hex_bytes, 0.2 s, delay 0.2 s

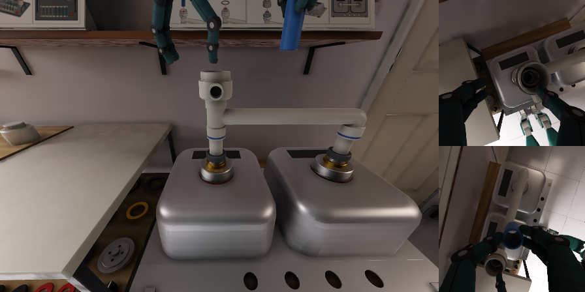R 137 -92 353, 20 98 7, 35 0 -94, 24, tips 0 -21 145, 12 19 146, -12 21 146. L -60 -14 363, 10 95 30, 92 3 -39, 83, tips 0 50 145, 12 -50 147, -12 -50 147. Base. Head 0 30. Camera 268, 0 50 87, 100 0 0

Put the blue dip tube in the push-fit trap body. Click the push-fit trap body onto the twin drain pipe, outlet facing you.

5E171A7BE7ED7F87FEECA80080080080080080080080E8097265FC7B37E17047FD56C800800800800800800800800800800800800800800
